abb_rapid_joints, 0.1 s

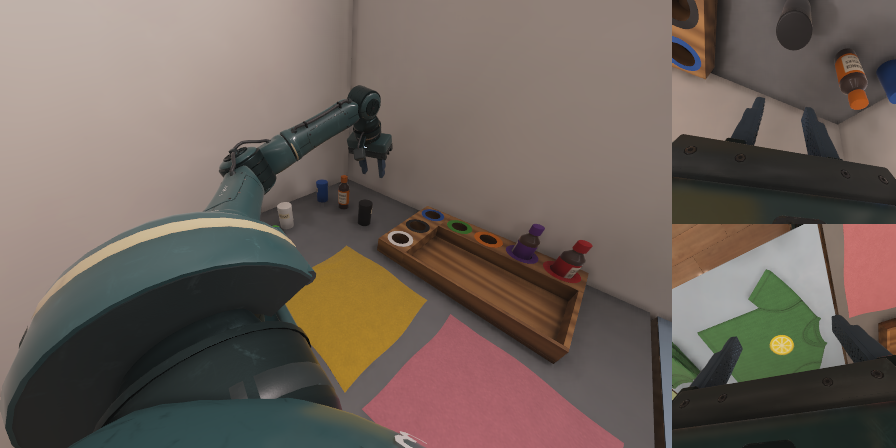R joints 124 64 -84 118 -58 113 -118, 320 -267 261, 0 0 -100, 0 100 0, 110. L joints 82 71 -60 77 72 -89 25, 530 544 160, 38 14 -91, -38 93 -2, 46. Torso joints 278. Base. Camera 78 73 423, 45 68 -58, 83 -56 0
T_ROB_R: MoveAbsJ [123.8,63.9,-84.3,118.1,-57.7,113.3,-118.1], vmax, fine, tool0;
T_ROB_R: g_MoveTo 110.0;
T_ROB_L: MoveAbsJ [81.7,70.8,-60.1,77.2,72.4,-88.8,25.0], vmax, fine, tool0;
T_ROB_L: g_MoveTo 46.0;
Set_torso [278.3];
Set_base [0.0,0.0,0.0];

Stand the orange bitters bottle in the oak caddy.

T_ROB_L: MoveAbsJ [80.4,74.4,-59.0,72.7,73.0,-87.2,20.3], vmax, fine, tool0;
